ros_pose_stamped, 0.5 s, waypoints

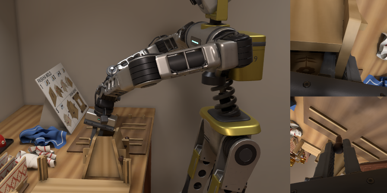R 422 -347 863, 25 63 -73, -81 -28 -52, 16. L 485 -5 849, 26 -7 -96, 93 -24 27, 11. Base. Camera 524 1278 1388, -17 -95 -27, -98 17 0
right_pose: {position: {x: 0.4217, y: -0.3469, z: 0.8625}, orientation: {x: -0.798, y: 0.479, z: 0.058, w: 0.362}}
right_gripper: {position: 0.0159}
left_pose: {position: {x: 0.4849, y: -0.0054, z: 0.8494}, orientation: {x: 0.783, y: 0.607, z: 0.080, w: 0.107}}
left_gripper: {position: 0.0107}
base: {forward: 0.0000, left: 0.0000, turn_left: 0.000}

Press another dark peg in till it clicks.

right_pose: {position: {x: 0.4797, y: -0.1612, z: 0.8477}, orientation: {x: -0.716, y: 0.357, z: 0.102, w: 0.591}}
right_gripper: {position: 0.0000}
left_pose: {position: {x: 0.4850, y: -0.0053, z: 0.8474}, orientation: {x: 0.783, y: 0.607, z: 0.079, w: 0.106}}
left_gripper: {position: 0.0000}
base: {forward: -0.0001, left: 0.0000, turn_left: 0.000}
